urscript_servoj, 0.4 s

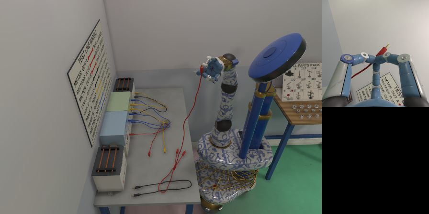R joints -95 -1 -31 45 -23 35 76, 322 396 676, 62 75 21, 60 -63 49, 0, tips 0 -7 133, 7 4 130, -6 6 134. Torso joints 289. Base. Camera 474 1165 1134, 1 -78 -63, -100 1 -3
servoj([-1.6661, -0.0153, -0.5482, 0.7856, -0.4045, 0.6146, 1.3206])
rq_move(255)
set_thumb([0.000, -0.007, 0.133])
set_index([0.007, 0.004, 0.130])
set_middle([-0.006, 0.006, 0.134])
set_torso([0.289])
set_base([0.000, 0.000, 0.0000])

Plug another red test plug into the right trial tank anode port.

set_thumb([0.000, 0.001, 0.127])
set_index([0.000, 0.000, 0.125])
set_middle([0.005, -0.003, 0.124])
